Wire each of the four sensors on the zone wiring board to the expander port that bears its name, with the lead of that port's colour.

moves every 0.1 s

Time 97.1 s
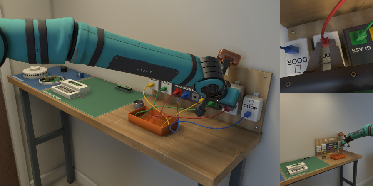C521 R576592460552565555428499569013

hold
hold
R499498500501500499500
hold
hold
R499498500501500499500
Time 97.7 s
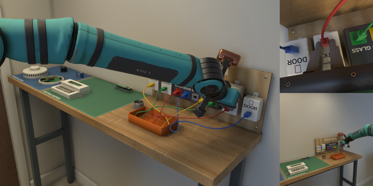C521 R576592460553564556428500569013

hold
hold
hold
R498498499
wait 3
R498498499500500500510
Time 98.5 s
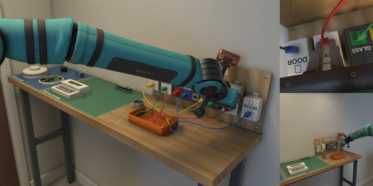C521 R576592460553563556428500569013

hold
R499498500
R499499500
hold
R498498498
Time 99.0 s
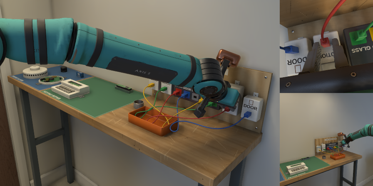C521 R576592460553564556428500569023

R496492496
R492485492
R484474484
R476466475
R467461466
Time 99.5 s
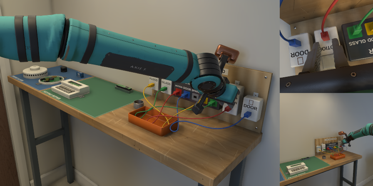C521 R573586456553564556428500569023

R462460460500500500540
R460461459500500500540
R461464460500500500534
R468471467
R476478475
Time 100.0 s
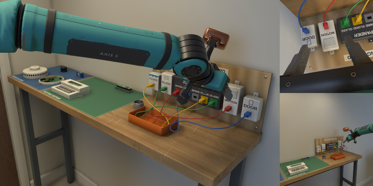C521 R559572442553563556428500569070

R485487485
hold
hold
R498498498
hold
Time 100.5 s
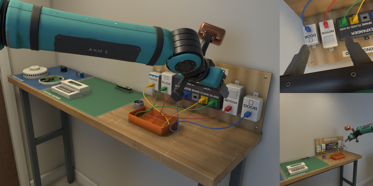C521 R555569438553563556428500569070

hold
hold
hold
hold
hold
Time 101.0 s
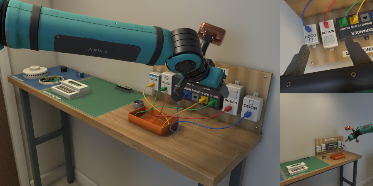C521 R555569438553563556428500569070

done
